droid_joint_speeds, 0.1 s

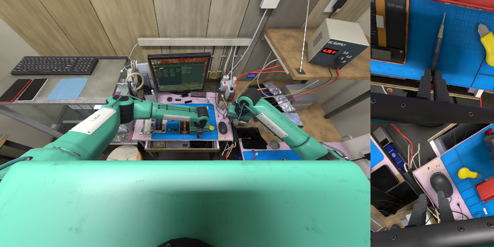R joints 25 45 -39 116 -128 102 67, 474 -272 153, 0 1 -100, 36 93 1, 20. L joints 61 4 -103 81 66 -73 -97, 464 -86 26, -5 0 -100, 0 -100 0, 6. Torso joints 742. Base. Head 0 60. Camera 122 -2 766, 50 0 -87, 0 -100 0

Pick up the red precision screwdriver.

[0.00, 0.00, 0.00, 0.00, 0.00, 0.00, 0.00, 0.82, 0.09, 0.17, 0.31, 0.28, 0.24, -0.18, 0.48, 1.00, 0.000, 0.000, 0.000, 0.00, 0.00, 0.00]
